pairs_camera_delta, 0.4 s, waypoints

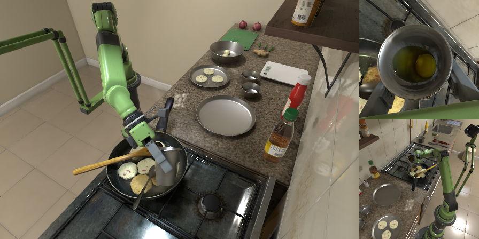R -33 130 606, 58 82 6, 11 -1 -99, 64. Camera 1561, -1 -71 -70

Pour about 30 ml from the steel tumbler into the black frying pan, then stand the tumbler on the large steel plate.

position x=+6 y=-16 z=+1 rotation rx=+8.3 ry=+0.6 rz=-0.7 grip=-17
